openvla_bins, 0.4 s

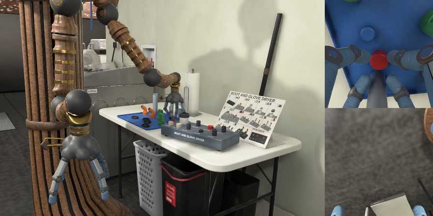R -268 258 974, -2 98 20, 58 -16 80, 195, tips 0 -110 179, 109 0 179, 0 109 179, -109 0 179. L 86 60 2151, -2 98 20, -94 -8 32, 44, tips 0 32 179, 32 0 179, 0 -32 179, -31 0 179. Base. Camera 547, 2 -98 -20

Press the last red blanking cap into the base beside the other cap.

128 128 128 128 128 128 255 128 128 128 128 128 128 128 128 128 128 128 128 128 146 132 129 128 129 57 128 128 128 128 128 128 128 128 128 128 128 128 128 128 128
